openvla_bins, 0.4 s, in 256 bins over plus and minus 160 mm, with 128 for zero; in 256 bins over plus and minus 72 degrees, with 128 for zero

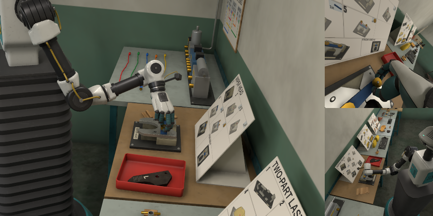R 8 72 1465, -10 90 42, 44 42 -80, 25, tips 17 26 124, 24 66 125, 6 66 125, -10 42 56, -22 42 51. Base. Camera 764, 9 -90 -42

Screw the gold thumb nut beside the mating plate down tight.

127 128 127 136 52 92 99 128 124 128 128 132 128 128 131 128 128 126 134 128 126 133 128 128 128
